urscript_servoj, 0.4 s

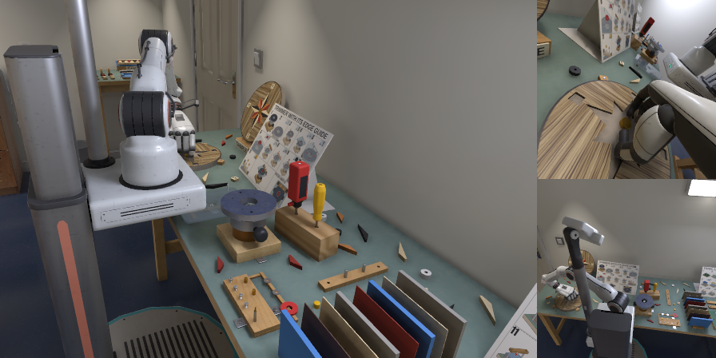R joints -71 61 66 -50 114 127, 297 490 834, 0 -9 -100, 0 -100 9, 19, tips 24 38 155, 24 95 157, 9 62 105, -14 57 94, -30 56 84. Torso joints 574. Base. Camera -112 -1015 1434, 43 80 -41, 89 -45 4
servoj([-1.2475, 1.0685, 1.1519, -0.8737, 1.9955, 2.2215])
rq_move(219)
set_thumb([0.024, 0.038, 0.155])
set_index([0.024, 0.095, 0.157])
set_middle([0.009, 0.062, 0.105])
set_ring([-0.014, 0.057, 0.094])
set_little([-0.030, 0.056, 0.084])
set_torso([0.574])
set_base([0.000, 0.000, 0.0000])

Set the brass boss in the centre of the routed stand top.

servoj([-1.2473, 1.0695, 1.1512, -0.8743, 1.9961, 2.2211])
rq_move(236)
set_thumb([0.024, 0.043, 0.155])
set_index([0.025, 0.086, 0.156])
set_base([0.000, 0.000, -0.0003])
